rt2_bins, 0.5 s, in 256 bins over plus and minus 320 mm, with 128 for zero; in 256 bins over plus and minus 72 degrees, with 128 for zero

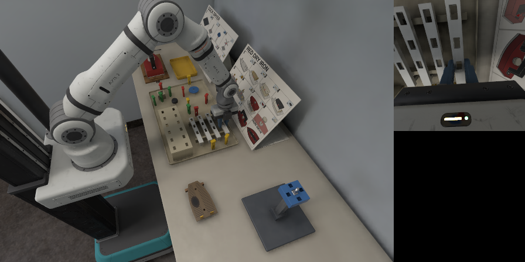R 593 61 50, -1 0 -100, 100 1 -1, 19. Base. Camera 305 -519 811, 16 60 -78, 95 -31 -4

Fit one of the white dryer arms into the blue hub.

0 129 117 173 128 128 128 255 128 128 128
